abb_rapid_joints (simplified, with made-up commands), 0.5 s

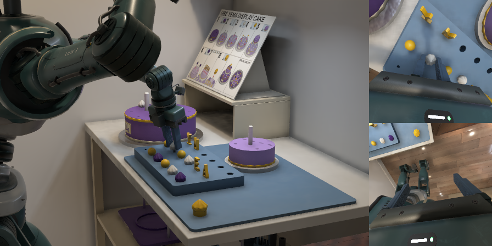R joints 128 69 -75 131 -43 115 -105, 231 -260 375, 0 0 -100, 0 -100 0, 110. L joints 81 41 -97 108 64 -82 94, 468 170 63, 23 11 -97, 39 -92 -1, 26. Torso joints 406. Base. Camera -88 -1372 557, 35 90 -26, 93 -36 -1
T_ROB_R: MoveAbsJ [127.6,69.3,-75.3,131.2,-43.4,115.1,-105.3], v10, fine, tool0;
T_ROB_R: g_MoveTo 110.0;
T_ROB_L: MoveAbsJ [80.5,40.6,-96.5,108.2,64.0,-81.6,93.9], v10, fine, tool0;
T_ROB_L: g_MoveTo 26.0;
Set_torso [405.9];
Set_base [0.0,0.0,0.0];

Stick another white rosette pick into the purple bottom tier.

T_ROB_R: MoveAbsJ [127.8,69.1,-75.2,130.9,-43.2,115.4,-105.2], v10, fine, tool0;
T_ROB_L: MoveAbsJ [88.6,48.0,-94.3,107.0,72.4,-83.7,83.3], v200, fine, tool0;
T_ROB_L: g_MoveTo 1.0;
Set_torso [403.9];
